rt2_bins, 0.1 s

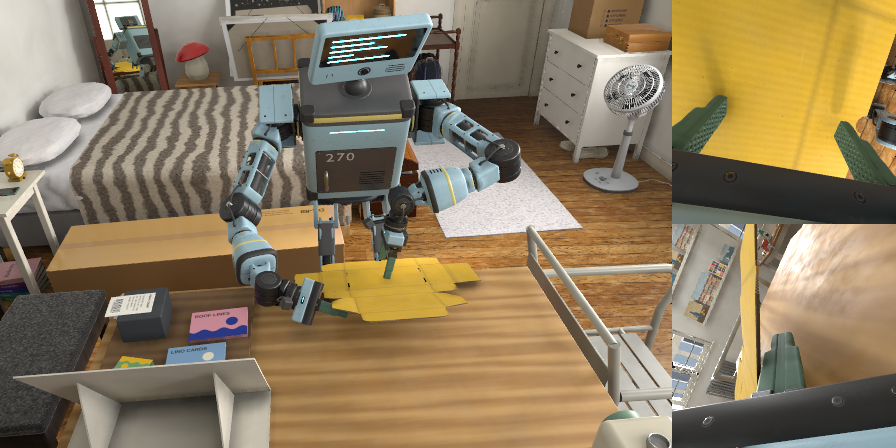R 685 -90 866, 36 92 -17, 60 -37 -71, 0. L 428 52 815, 15 -23 -96, -99 2 -16, 110. Base. Camera 1683 -152 1767, -84 4 -54, 7 100 -3

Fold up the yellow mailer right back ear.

0 128 128 128 128 128 128 255 129 128 129 129 139 128 0 128 128 128
